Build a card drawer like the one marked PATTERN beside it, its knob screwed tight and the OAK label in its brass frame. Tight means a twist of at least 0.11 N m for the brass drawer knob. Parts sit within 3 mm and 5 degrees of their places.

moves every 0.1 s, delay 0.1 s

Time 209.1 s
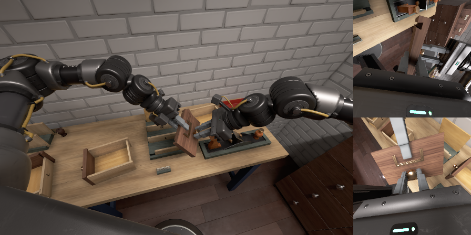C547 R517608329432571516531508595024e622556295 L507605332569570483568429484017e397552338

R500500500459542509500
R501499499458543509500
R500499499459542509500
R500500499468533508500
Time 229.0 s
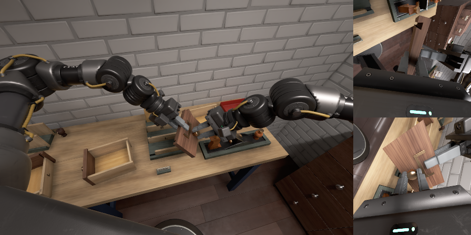C547 R517609329431571517440432542024e623553295 L507606332569571484569429484017e398553338

R500500500463538508500
R500500500463538509500
R500500499463538509500
R501500499463538509500e500504500
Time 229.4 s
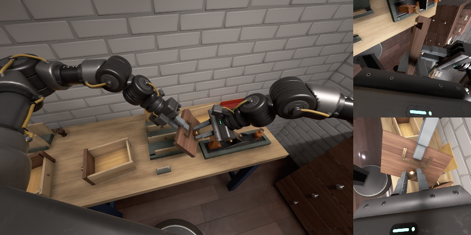C547 R518608329432571516491469595024e623555295 L507605332569571484569429484017e398552338

R501499499463538508500
R500500500462539508500
R500500500462538508500
R499500500463538509500
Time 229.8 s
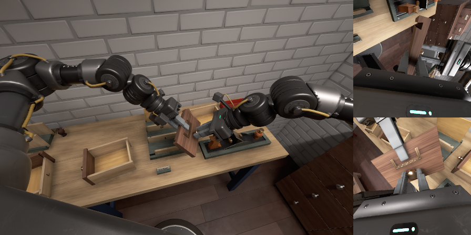C547 R518608329432571516542520588025e623556295 L507605332569571483569429484018e398552338

R500500499463539509500e501504499
R500499499462539509500
R500499500464536508500
R500499500476524505500
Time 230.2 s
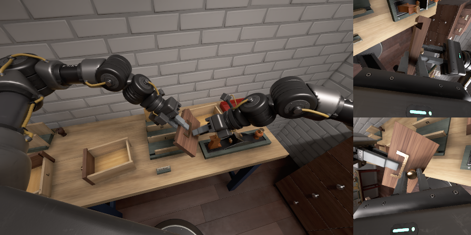C547 R518608329431571516569557544025e623558295 L507605332569571483569429484017e398552338

hold
hold
hold
R500500499500500500510
R500500499500501500509
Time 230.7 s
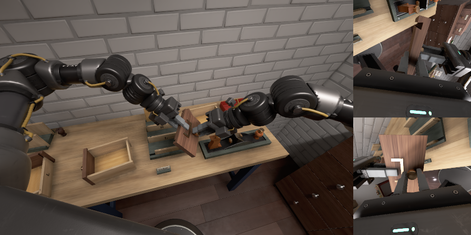C547 R518607329431571515572569507024e623559295 L507605332569571483569429484017e398552338

hold
hold
R500499500502497500500
R500499500515484497500
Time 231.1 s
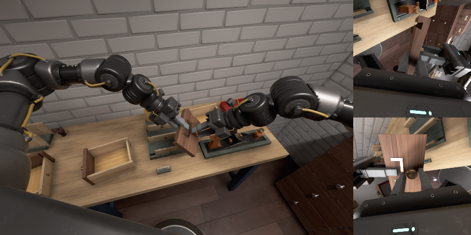C547 R518607329431571516572569507033e623559295 L507605332569571484569429484017e398552338

R500500500529470494500
R500500500537462492500
R500500500539461491500
R500500500539460491500e499491501
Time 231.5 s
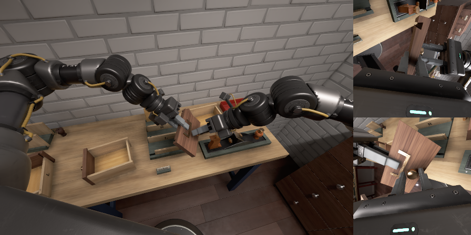C547 R518607329431571515564549559033e623558295 L507605332569571484569429484017e398552338

R500500499539460491500
R500499500539460491500
R500500499537463492500
R500499500524476495500
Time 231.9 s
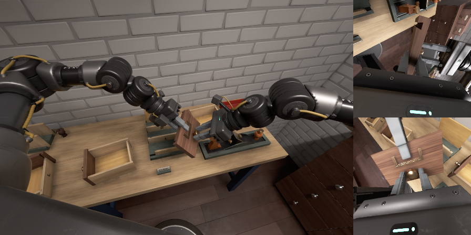C547 R518609329432571516528506596033e623557295 L507606332569571484569429484017e398553338

R500500499510490498500
R500500500
hold
hold
R500500499500500500467
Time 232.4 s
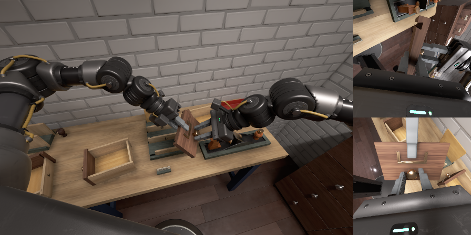C547 R518609329431571516507484598033e623557295 L507606332569571484569429484017e398553338

hold
hold
hold
hold
hold
